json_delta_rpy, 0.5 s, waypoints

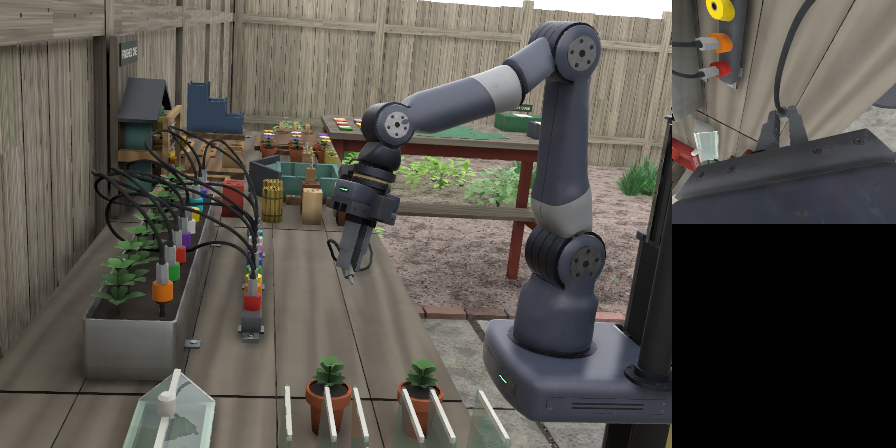R 477 151 110, 23 21 -95, -74 -60 -31, 15. Base. Camera 626 1259 472, -11 -96 -26, -99 9 7

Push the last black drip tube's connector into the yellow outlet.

{"arm": {"position": {"x": 57.5, "y": -37.4, "z": 17.2}, "rotation": {"roll": -22.8, "pitch": -12.8, "yaw": 20.2}, "grip": 0.00}, "base": {"forward": 0.0, "left": -0.1, "turn_left": 0.0}}
